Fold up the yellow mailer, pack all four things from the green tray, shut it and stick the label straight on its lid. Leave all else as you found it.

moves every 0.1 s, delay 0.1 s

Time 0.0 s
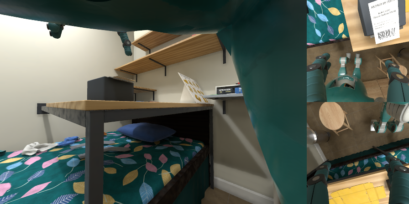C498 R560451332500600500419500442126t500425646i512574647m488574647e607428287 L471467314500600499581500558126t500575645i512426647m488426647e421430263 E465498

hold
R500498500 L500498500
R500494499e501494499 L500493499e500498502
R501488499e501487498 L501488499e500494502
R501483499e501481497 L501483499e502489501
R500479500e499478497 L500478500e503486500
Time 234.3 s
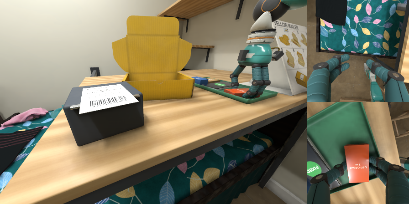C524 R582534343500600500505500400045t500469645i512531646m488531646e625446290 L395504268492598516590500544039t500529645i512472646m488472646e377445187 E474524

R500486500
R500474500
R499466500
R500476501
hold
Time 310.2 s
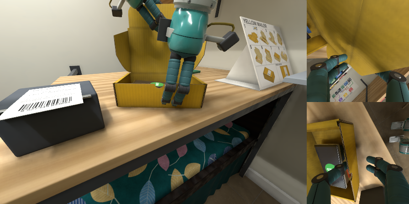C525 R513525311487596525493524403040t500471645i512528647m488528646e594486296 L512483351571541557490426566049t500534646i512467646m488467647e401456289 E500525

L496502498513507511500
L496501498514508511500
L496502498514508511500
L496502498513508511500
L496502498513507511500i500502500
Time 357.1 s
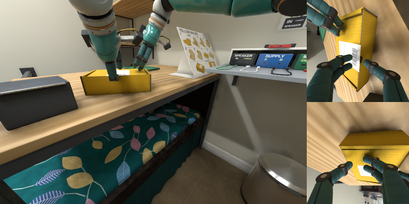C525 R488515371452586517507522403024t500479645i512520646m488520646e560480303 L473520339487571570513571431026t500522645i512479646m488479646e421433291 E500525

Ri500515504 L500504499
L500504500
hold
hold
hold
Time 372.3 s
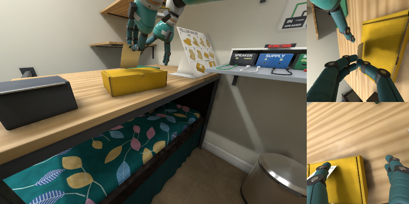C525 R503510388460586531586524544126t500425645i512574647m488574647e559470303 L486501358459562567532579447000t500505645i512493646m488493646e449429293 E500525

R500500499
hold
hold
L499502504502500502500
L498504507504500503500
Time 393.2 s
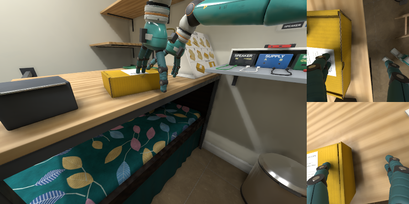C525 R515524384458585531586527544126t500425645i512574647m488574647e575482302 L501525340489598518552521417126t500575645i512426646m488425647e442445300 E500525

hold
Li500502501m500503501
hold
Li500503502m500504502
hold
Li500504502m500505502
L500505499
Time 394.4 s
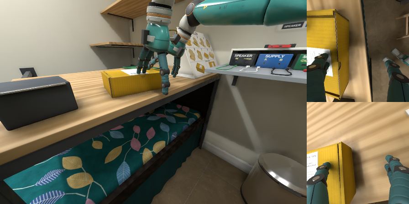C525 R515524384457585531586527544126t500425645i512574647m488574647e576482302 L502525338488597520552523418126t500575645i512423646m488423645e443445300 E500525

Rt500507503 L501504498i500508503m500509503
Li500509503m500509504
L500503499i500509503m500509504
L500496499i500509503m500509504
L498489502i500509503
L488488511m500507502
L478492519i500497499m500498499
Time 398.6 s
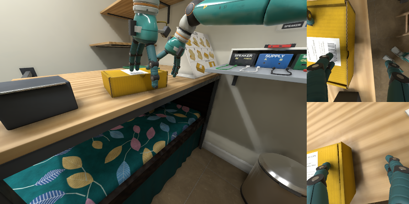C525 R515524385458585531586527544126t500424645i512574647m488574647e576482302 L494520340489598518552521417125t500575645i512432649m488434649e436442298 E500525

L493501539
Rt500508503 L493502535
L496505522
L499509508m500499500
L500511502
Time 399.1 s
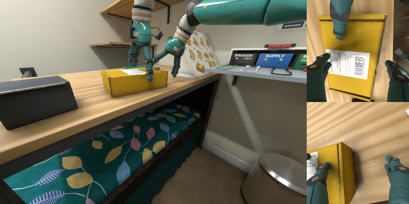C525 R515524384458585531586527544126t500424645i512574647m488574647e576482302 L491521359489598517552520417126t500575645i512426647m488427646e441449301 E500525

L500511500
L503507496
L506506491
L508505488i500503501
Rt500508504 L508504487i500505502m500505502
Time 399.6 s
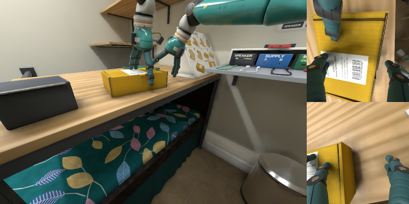C525 R515524384458585531586527544126t500425645i512574647m488574647e576482302 L492524357489598519552522417126t500575645i512422645m488422645e441450301 E500525

Rt500509504 L508503487i500506502m500506503
L508503487i500507502m500507503e502495499
L508504487i500507502m500508503
L508504487i500507503m500508503
Rt500508503 L508504486m500508503
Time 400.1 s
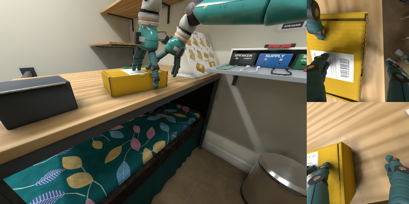C525 R515523384457585531586527544126t500425646i512574647m488574647e576482302 L496525351488597519552523417126t500575645i512424645m488423645e442447301 E500525

L508504486i500507503m500509503
L508504487i500508503
L508504487i500508503m500509503
L509504486m500509503
Rt500507503 L509505486i500508503m500509504
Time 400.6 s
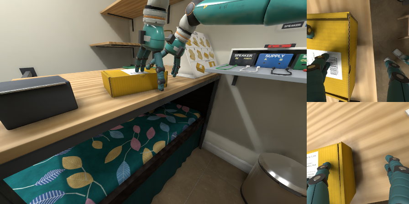C525 R515523384457585531586527544126t500425646i512574647m488574647e576482302 L500525344488597520552523418126t500575645i512425646m488425646e443445300 E500525

L508505487
Rt500507502 L507505487i500508503
Rt500507502 L505505491m500510504
Li500508504
hold
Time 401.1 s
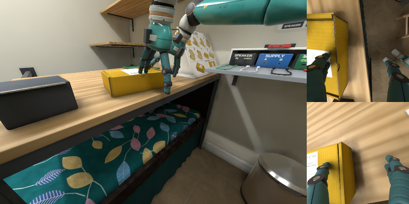C525 R515523385457585531586527544126t500425645i512574647m488574647e576482302 L504525339488597520552523418126t500575645i512425646m488424646e445444300 E500525

Lm500511504
L500503498i500509503m500511504
L500492498
R500505500 L500479497
R500495500 L497470493i500502500m500504501
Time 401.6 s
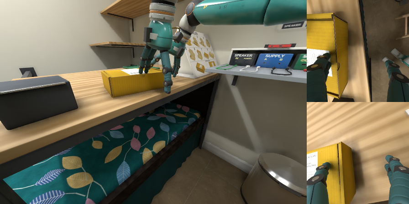C525 R515523385457585531586527544126t500424645i512574647m488574647e576482302 L504523338488597519552522417126t500575645i512430648m488430649e444443300 E500525

R500483500 L494469486i500495498m500495498
R500474501 L490472477i500493497m500492497e485477490
R500470500t500497499 L487475469e481476488
R503471495t500494498 L485476466m500496498
R504471489 L486476466m500498499
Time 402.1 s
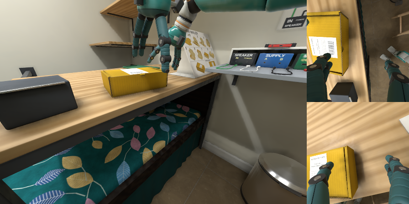C525 R515513384460586531586524544126t500431648i512574647m488574647e575476302 L500507328489598518552521417126t500575645i512427647m488428648e437432295 E500525

R508477480 L486478466
R512480471 L487478468
R514483465 L492487480
R514483464e532501488
R514484465
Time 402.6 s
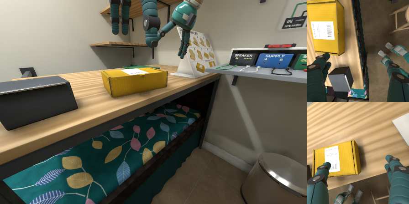C525 R520500372460586532587524544126t500425646i512574647m488574647e590472299 L493496311489598519552521417126t500575645i512426646m488426647e427424288 E500525

R513486468 L500501501
R508492480
R502497493
hold
hold
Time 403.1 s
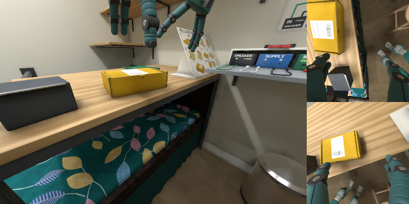C525 R525494358460586532587524544126t500425646i512574647m488574647e600472294 L493496311489598518552521417126t500575645i512426646m488426647e427424288 E500525

hold
hold
hold
L501500499
hold
hold
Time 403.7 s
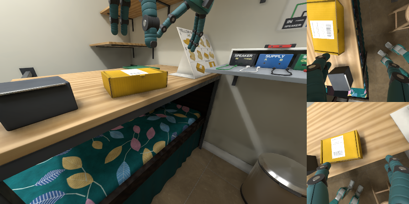C525 R525494358460586531586524544126t500425646i512574647m488574647e600472294 L493496311489598518552521417126t500575645i512426646m488426647e427424288 E500525

hold
hold
hold
hold
hold
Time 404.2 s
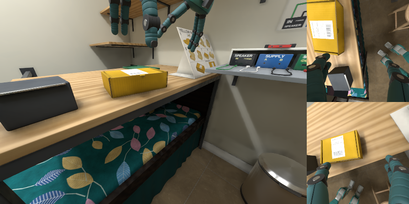C525 R525494358460586531586524544126t500425646i512574647m488574647e600472294 L493496311489598518552521417126t500575645i512426646m488426647e427424288 E500525

hold
hold
hold
hold
hold
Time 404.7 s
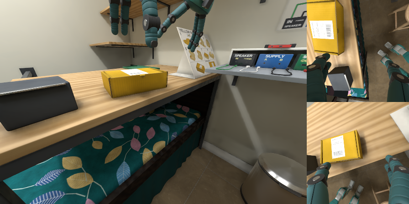C525 R525494358460586531586524544126t500425646i512574647m488574647e600472294 L493496311489598518552521417126t500575645i512426646m488426647e427424288 E500525

done
